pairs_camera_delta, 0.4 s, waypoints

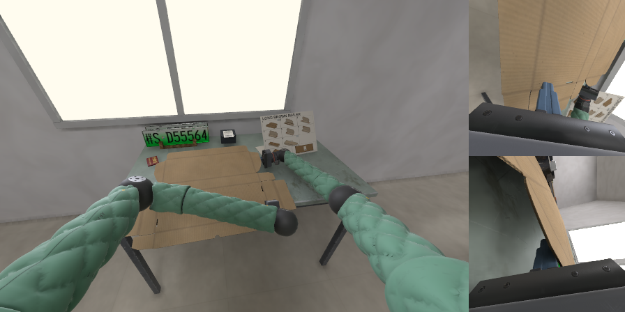R 110 35 1063, -98 19 -4, -13 -82 -56, 0. L 145 247 775, -11 12 99, -9 -99 11, 0. Base. Camera 1536, 0 -83 -55

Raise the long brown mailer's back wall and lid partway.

R: position x=+0 y=+0 z=+1 rotation rx=+0.0 ry=+0.0 rz=+0.0 | L: position x=-13 y=-56 z=+69 grip=+1 | base forward=+0 left=+0 turn_left=+0.0
